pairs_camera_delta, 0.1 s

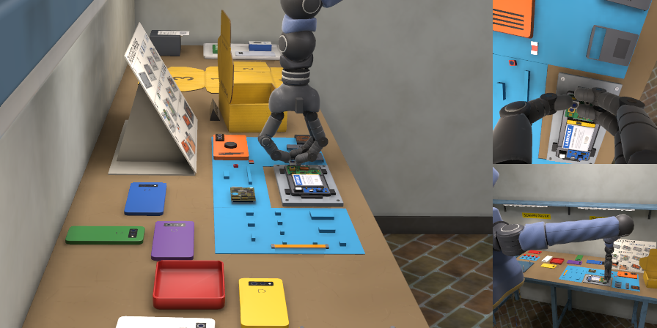R 101 -8 1822, -3 94 33, 98 -3 17, 4, tips 0 -15 159, 15 8 159, -15 14 161. Base. Camera 622, 3 -94 -33

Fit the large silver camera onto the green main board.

position x=+0 y=+1 z=+0 rotation rx=-1.4 ry=+0.7 rz=-2.2 grip=-4 thumb thumb_x=+0 thumb_y=+3 thumb_z=-2 index index_x=+0 index_y=+0 index_z=+0 middle middle_x=+0 middle_y=-7 middle_z=-4 | base forward=+0 left=+0 turn_left=+0.0
